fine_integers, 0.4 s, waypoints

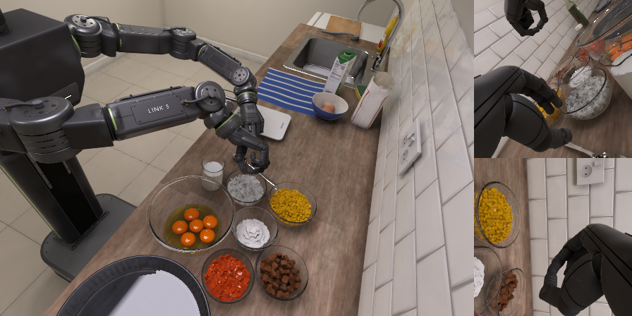R 714 51 195, 40 -50 -77, 85 52 10, 0, tips 15 32 90, 16 42 91, 5 37 56, -9 35 50, -18 34 45. L 625 238 106, 26 -35 -90, -55 72 -43, 27, tips 13 -20 105, 20 -59 106, 6 -59 106, -8 -34 56, -18 -33 51. Camera 798 -340 664, -22 65 -73, 90 42 10
71382,5106,19467,12417,21406,-3285,0,1501,3213,8973,1617,4184,9103,515,3678,5608,-855,3502,5018,-1792,3365,4521,62455,23842,10551,-9396,27842,-6345,2670,1267,-1996,10475,1987,-5925,10589,553,-5928,10560,-842,-3382,5595,-1809,-3297,5056

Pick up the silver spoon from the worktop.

71336,5156,19485,12416,21409,-3283,0,1529,3320,8927,1629,4007,8989,508,3696,5639,-864,3515,5053,-1742,3347,4516,62693,24112,9777,-11706,27560,-5000,7711,1265,764,10393,1990,-8676,10504,556,-8702,10472,-844,-3383,5606,-1739,-3310,4975
